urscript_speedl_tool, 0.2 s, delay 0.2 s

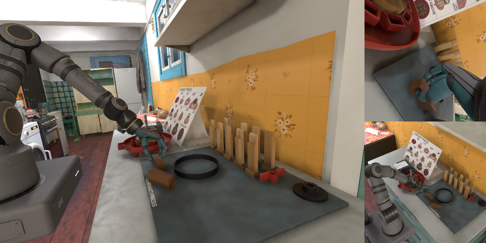R -114 244 584, 13 94 -31, 92 0 39, 21, tips 13 22 104, 18 55 105, 4 57 105. Base. Camera 282, -2 20 98, 100 8 0

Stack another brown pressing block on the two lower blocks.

speedl(in_tool([-0.006, -0.008, -0.079, 0.00, 0.00, 0.00]), a=5)
rq_move(235)
set_thumb([0.000, 0.000, 0.000])
set_index([0.000, 0.000, 0.000])
set_middle([0.000, 0.000, 0.000])
set_base([0.000, 0.000, 0.00])
